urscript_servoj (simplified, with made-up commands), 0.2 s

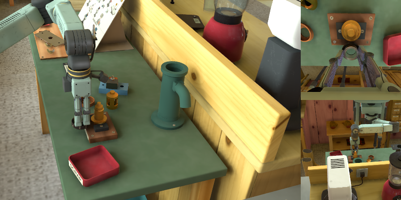R joints -36 109 77 119 67 91 -90, 581 -184 66, 0 0 -100, 9 -100 0, 41. Torso joints 545. Camera 495 -1085 718, 27 79 -54, 96 -27 8
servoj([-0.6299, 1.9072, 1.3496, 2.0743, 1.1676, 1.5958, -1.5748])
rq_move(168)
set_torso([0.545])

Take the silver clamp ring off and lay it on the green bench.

servoj([-0.6306, 1.8992, 1.3632, 2.0807, 1.1823, 1.5857, -1.5747])
rq_move(188)
